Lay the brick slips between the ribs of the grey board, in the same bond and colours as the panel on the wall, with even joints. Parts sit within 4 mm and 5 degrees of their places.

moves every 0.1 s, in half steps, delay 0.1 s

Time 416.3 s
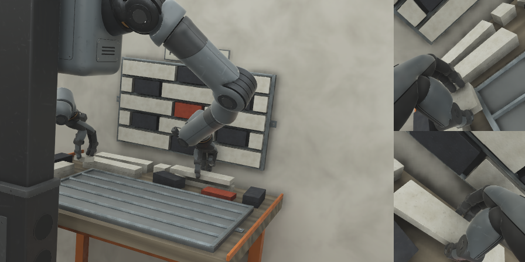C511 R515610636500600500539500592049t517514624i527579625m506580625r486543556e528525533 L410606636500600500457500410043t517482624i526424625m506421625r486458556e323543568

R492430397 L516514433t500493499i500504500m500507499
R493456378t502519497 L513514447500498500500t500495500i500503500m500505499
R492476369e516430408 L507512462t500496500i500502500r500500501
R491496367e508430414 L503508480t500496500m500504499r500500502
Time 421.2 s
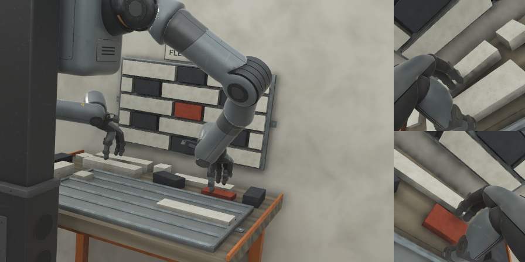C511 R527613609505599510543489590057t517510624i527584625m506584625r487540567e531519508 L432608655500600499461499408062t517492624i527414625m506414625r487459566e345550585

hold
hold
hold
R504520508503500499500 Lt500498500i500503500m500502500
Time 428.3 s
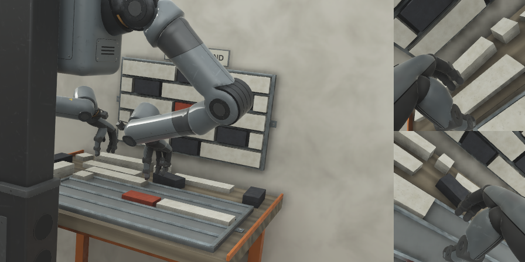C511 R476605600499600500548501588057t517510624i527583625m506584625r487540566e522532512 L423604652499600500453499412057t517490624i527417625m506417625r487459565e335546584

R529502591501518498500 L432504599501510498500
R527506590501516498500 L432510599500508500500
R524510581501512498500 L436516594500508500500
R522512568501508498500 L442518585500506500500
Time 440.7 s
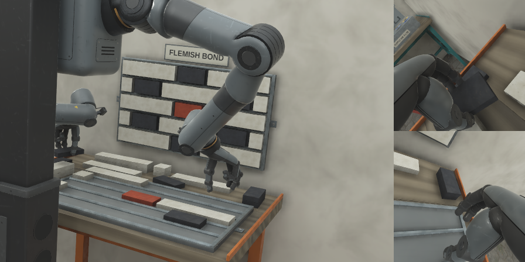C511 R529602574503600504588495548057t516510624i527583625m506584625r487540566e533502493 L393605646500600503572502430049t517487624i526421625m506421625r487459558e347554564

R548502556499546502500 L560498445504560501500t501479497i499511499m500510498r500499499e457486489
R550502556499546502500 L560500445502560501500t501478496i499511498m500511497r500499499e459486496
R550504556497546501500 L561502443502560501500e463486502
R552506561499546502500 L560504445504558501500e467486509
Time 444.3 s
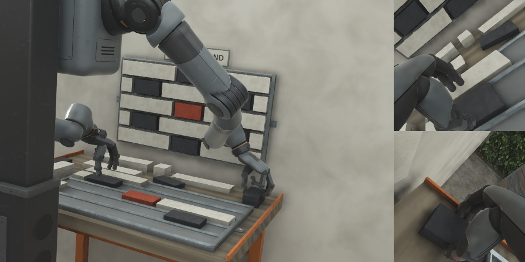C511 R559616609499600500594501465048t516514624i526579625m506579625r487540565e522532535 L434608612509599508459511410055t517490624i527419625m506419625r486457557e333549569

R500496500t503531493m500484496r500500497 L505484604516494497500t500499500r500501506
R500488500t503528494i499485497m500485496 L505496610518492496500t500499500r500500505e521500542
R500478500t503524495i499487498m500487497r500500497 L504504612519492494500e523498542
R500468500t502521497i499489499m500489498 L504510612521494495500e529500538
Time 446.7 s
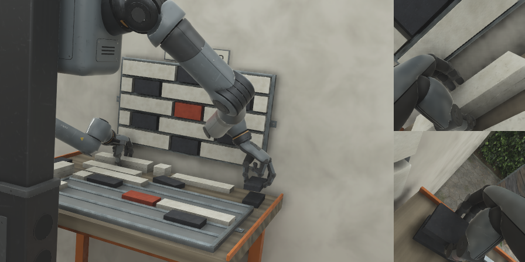C511 R559607609499600500594501465048t517513624i526578624m506578625r486542556e525529532 L439618675512593533470535411057t517490624i527417625m506417625r487460567e355549593

L499496496471500511500
L498496493473500509500
L497496490478500509500e498486525
L497496490480500508500i500502500
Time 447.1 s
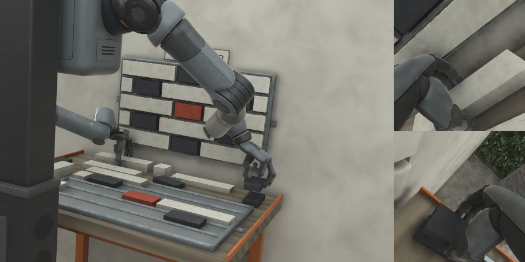C511 R559607609499600500594501465048t517513624i526578624m506578625r486542556e525529532 L438617674505599514468515406059t517490624i527415625m506415625r487460567e356547597

L496494492478500507500m500502500
L498494495483500507500
Li500503500m500503500
L500498500
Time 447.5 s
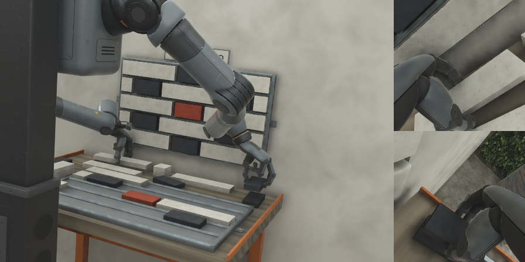C511 R559607609499600500594501465048t517513624i526578624m506578625r486542556e525529532 L438616672500600500468500405058t517490624i527415625m506415625r487460567e356544602

hold
hold
R494494494500494500500 L500500500t500498500i500501500
R486492486500486500500 L500502500t500496500m500501500
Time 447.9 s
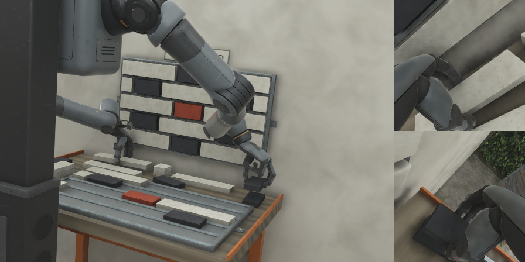C511 R559607609499600500594501466048t517513624i526578624m506578625r486542556e525529532 L438616672500600499468499405057t517490624i527417625m506416625r487460567e356544602

R474494478499478502500 Lt500496500i500499500m500500499
R463496472499472502500 Lt500496500i500499500
R457498465499464502500 Lt500496500
R455498465499458504500 Lt500501500
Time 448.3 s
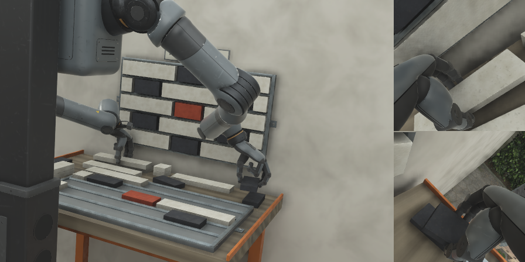C511 R553606604499600499599501484048t517513624i526578624m506578625r486542556e527527524 L438616672500600499468499405053t517486624i527416625m506416624r487460567e357544602

R459498466499456504500e518466449 Lt501489499i499507500m500506500r500500499
R462498469499456504500e518462456 Lt502476495i499513499m500512498r500500497
R461498471499456504500e515464459 Lt503467491i499518498m500517497
R461500471499456504500e512464460 L499496497r500500497
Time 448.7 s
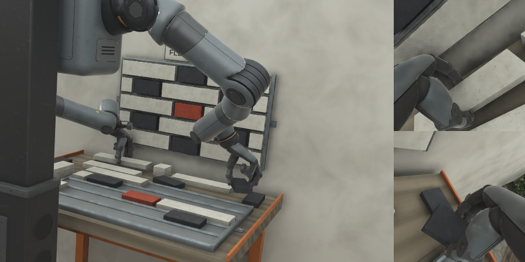C511 R544606597497600497598504517048t517513624i526578624m506578625r486542556e531520512 L438616672500600499468499405049t517483624i527418625m506418624r487460565e357544602

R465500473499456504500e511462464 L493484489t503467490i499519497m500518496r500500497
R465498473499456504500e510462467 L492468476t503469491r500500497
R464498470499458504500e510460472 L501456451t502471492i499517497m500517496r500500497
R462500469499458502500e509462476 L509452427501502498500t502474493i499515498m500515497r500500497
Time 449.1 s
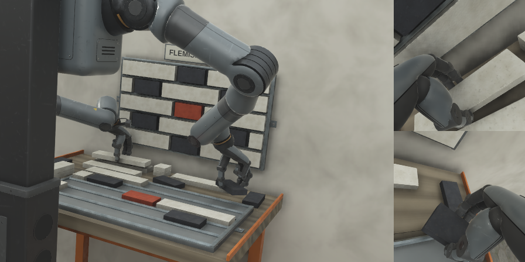C511 R536606591496600495587506548048t517513624i526578624m506578625r486542556e533513504 L437612668500600499468499405048t517482624i527418625m506418624r487460561e354544601

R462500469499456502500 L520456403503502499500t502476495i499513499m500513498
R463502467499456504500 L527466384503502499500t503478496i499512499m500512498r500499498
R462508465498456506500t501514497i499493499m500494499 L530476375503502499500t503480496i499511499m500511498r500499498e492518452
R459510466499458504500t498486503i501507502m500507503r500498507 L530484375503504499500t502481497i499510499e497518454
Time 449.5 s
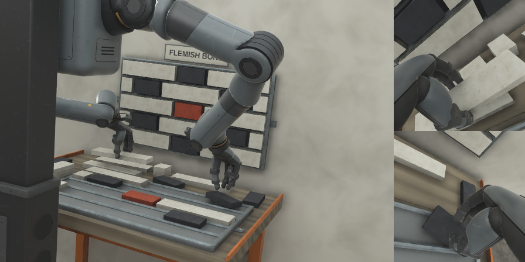C511 R528607584496600492567508574018t519533620i526568623m506568622r486542556e535505499 L441604646501600501467501406049t516483624i527419625m506418625r487459558e348548592

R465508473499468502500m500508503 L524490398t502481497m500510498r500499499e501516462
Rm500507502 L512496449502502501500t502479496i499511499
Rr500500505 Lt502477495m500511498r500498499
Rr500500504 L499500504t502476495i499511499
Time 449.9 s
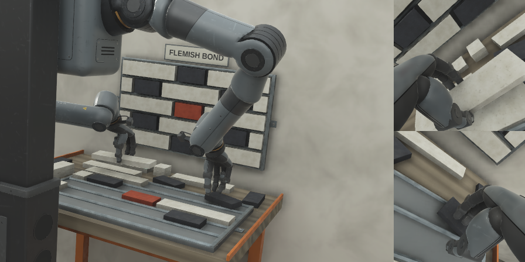C511 R523608579497600491551509585040t516519623i526575625m506575625r487540563e535501497 L446603629501600503465504406049t517484624i527419625m506419625r487458557e348551585

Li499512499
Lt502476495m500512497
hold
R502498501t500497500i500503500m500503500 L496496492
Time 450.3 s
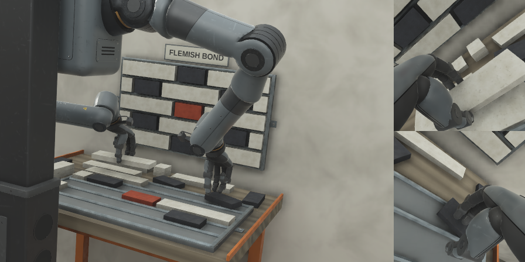C511 R523608580496600491552509585041t516518624i526576625m506576625r487540567e535501497 L446603629501600503465503406049t517484624i527419625m506419625r486457556e348551585

R509494505503504499500t501492500i501508500m500508500 L486500474
R517490512505510498500 L472504447503502499500
R529490521508518495500 L458506415505504498500
R535494526511522493500t500498500 L445508393507504498500e435490445
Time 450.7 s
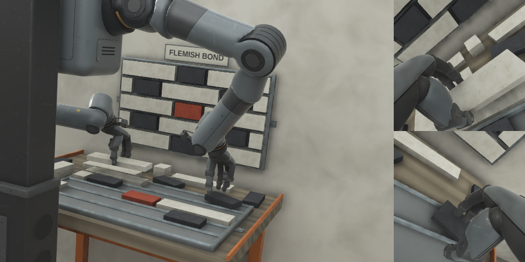C511 R526607582497600494556507582055t517511624i527583625m506583625r487540567e535501497 L442604622502600504464505407048t517484624i527419625m506419625r486457556e344551581

R530504522508518495500 L442514383507504498500e433482444
R522508514505512498500 L447520394505504498500e442480447
R512506509503506499500 L461520420503504499500e459484460
L473518450e477490477
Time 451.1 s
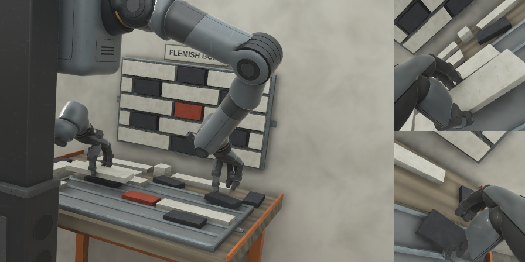C511 R532607586500600499566501575057t517510624i527584625m506584625r487540567e534505497 L430607598504600508461509408048t517484624i527419625m506419625r486457556e331547569

L487510476500500500500
hold
hold
L501508498
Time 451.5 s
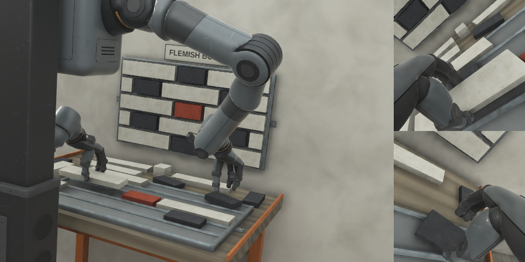C511 R532608586500600499566500575057t517510624i527584625m506584625r487540567e534506497 L428609593504600509461510409048t517484624i527419625m506419625r486457556e328546566

R500502500 L499518496
R500518500 L499522496
R498534499 L498520499
R498536499 L500512500
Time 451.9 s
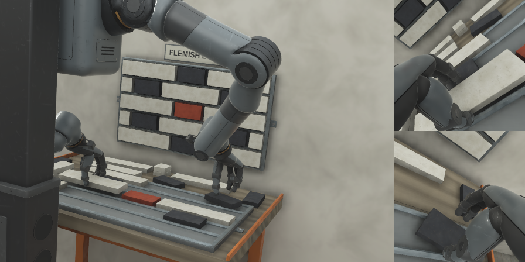C511 R532610586500600499566500575057t517510624i527584625m506584625r487540567e533507498 L428614593504600509461510409048t517484624i527419625m506419625r486457556e328547565

R500530500 L500504500
R500516500
hold
hold
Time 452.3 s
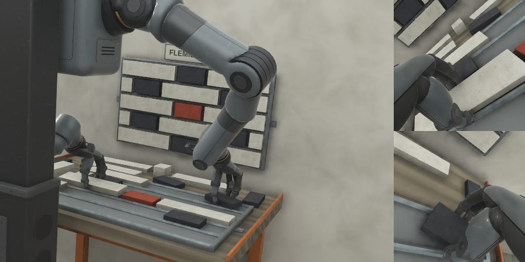C511 R532616586500600499566501575057t517510624i527584625m506584625r487540567e531513498 L428615593504600509461510409048t517484624i527419625m506419625r486457556e329547565

R500502500t500503500i500498500m500497500 L500502500t501481497i499509499m500509498
Rt500506500i500496500m500495500 Lt500494500i500503500m500503500
Ri500496500m500495500 L500494500t500501500i500499500m500499500
Rt500505500i500495500m500499500 L500484500t500501500i500498500
Rt500505499i500498499m500497499 L497470501t500501500i500498500m500498500
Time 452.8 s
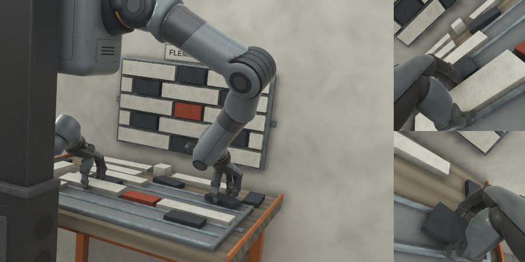C511 R532616587500600499566501575051t517513624i527581625m506581625r487540567e531513498 L428615593504600509461510409051t516486624i527419625m506418625r486457556e329547565

Rt501518498i499492499m500491498r500500498 L492460505500502500500t500506500i500496500m500496500r500501502
Rt502531493i499486498m500484496r500500497 L474458531499516502500i500498500m500497500r500501505e459470538
Rt503534492i499483498m500483496 L457460561499532502500m500499500r500501505
Ri499482497m500482495r500500497 L443472581497548503500i500501500r500501505
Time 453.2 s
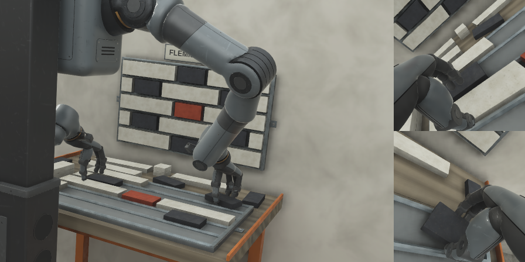C511 R532616586500600500566500575049t517515623i527580625m506580625r487540565e531513498 L425607596504600509456509411058t516489624i527415625m506415625r487458558e324544568

R499496502t503532492i499483497r500500497 L437482588497558503500m500501500r500501505
R498490499t503529493i499485498m500484496 L438488584499560504500r500501504e442384596
R499482497500498500500t502526494i499487498m500486496r500500497 L444494580499562504500r500501504e464386589
R495472496500496500500t502523495i499488498m500488497 L446500574499562504500r500501502e483392581
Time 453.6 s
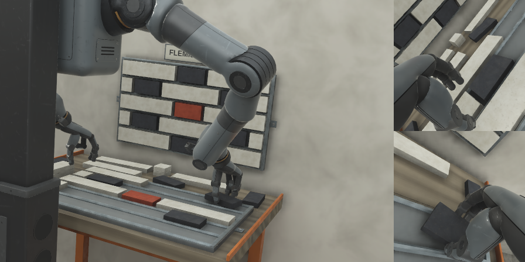C511 R532615586500600499566500575048t517515624i527579625m506579625r487540562e531512498 L412603613504600505424507435059t516491624i527416625m506416625r487459565e309523588

R490466492499494502500t502521496i499489498r500500497 L449502571499560504500
R481472487497490503500t502520497i499490499m500489498r500501497 L454504564497552503500
R478480484497486503500t502519497i499491499m500490498 L458504557497546503500
R475486480495484502500 L461506554499544504500
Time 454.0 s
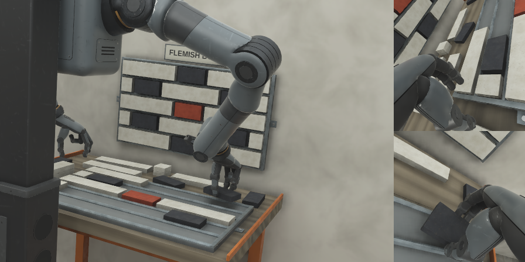C511 R530609585499600498562502578048t517514623i527579624m506579625r487541558e533506496 L401603628504600503404504474059t516491624i527416625m506416625r487460567e309502604

R472492477495482502500r500501499 L459508560499544502500
R469496474494478504500 L456510563499548504500e558458563
R467500473494478504500t502522497i499490499m500489498r500501499 L449514571498550506500
R468506476494480504500 L439522580498552506500
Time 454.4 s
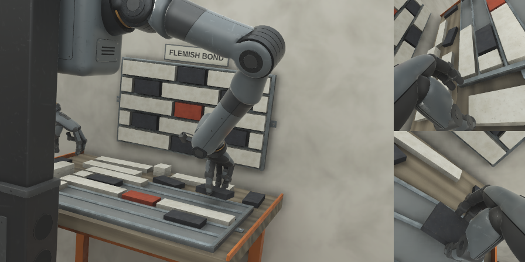C511 R524607580497600494550506586049t517514623i527579625m506579625r487542557e534501495 L393604641503600501400503508059t516491624i527416625m506416625r487460567e318489619

R473510480495486502500t502523496i499489499m500488497e502494501 L446522572497544503500
R481510487497490501500t502522496e501500503 L462518552497530503500
R488508491e500502500 L479512529499516504500
L492506510
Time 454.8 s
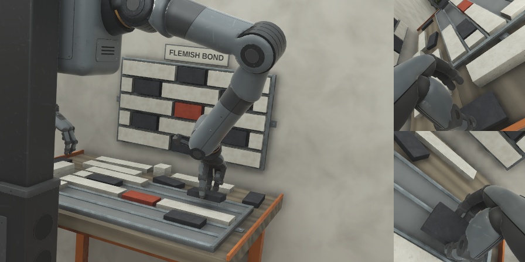C511 R518609575497600491540510591048t517515624i527580625m506580625r486543556e535499495 L381609656500600499408501538059t516491624i527416625m506416625r487460567e329491626

hold
hold
L500504500m500501500
L500522500t501499500
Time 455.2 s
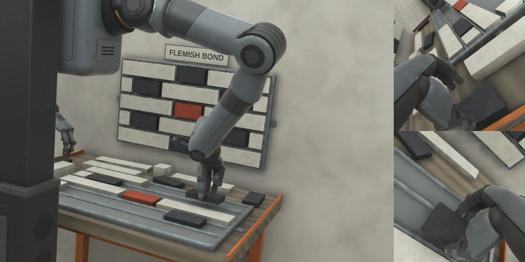C511 R517610575496599491540510591048t517515624i527580625m506580625r486543556e534500495 L380609657499600499409500540059t516491624i527416625m506416625r487460567e330492627

L500540500501500498500t501494500i500503500m500503500r500500499
L498538499t500499500i500501500m500501500r500500501
L498526499t500495500i500503500m500503500r500500499
L500514500t500502500i500499500m500499500r500500501
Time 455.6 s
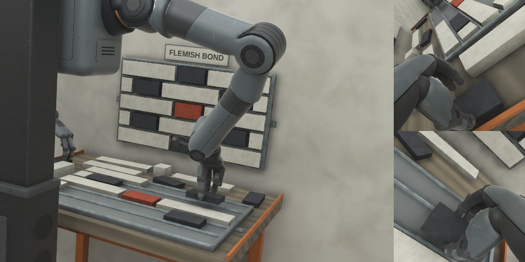C511 R517610575496599491540510591048t517515624i527580625m506580625r486543556e534500495 L380616657500600499409500541054t517488624i527418625m506418625r487460566e332498627

R500500500 L501508498
R500510500 L503506499
R498520499 L505508498t500503500
R498522499 L508510496
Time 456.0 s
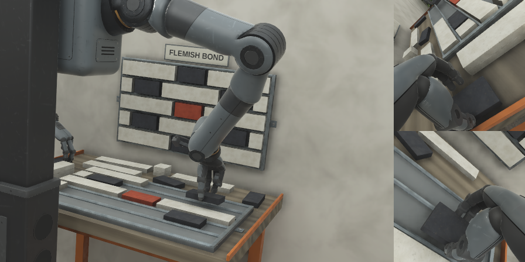C511 R517611575496599491540510591048t517515624i527580625m506580625r486543556e534501495 L380618657500600500409500540055t517489624i527417625m506417625r487460567e333500627

R498518499 L508514495
R500512500
R499506502 L499512497t499497500
hold
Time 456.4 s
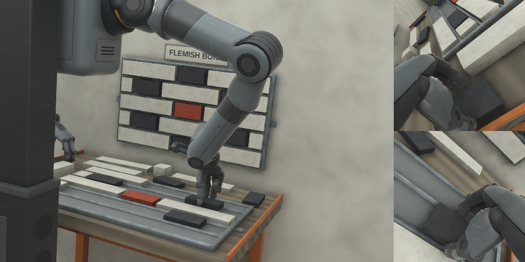C511 R517615574496600491539510591048t517515624i527580625m506580625r486543556e533505495 L381618657499600500408499540061t517494623i527417625m506417625r487460567e334500627

Lt500495500
Lt500495500
Lt500494501
hold
Lt500494501
Lt500493500
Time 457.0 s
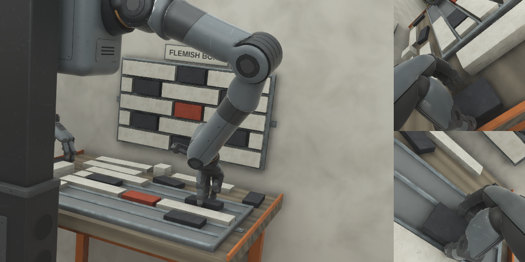C511 R517615574496600491540510591048t517515624i527580625m506580625r486543556e533505495 L381618657499600501408499540059t517492624i527417625m506417625r487460567e333500627

R501498504 L501512498
Lt500493500
L501512496497500497500
Lt499493501
hold
R499502502t501512499i500494500m500494499 L501506498
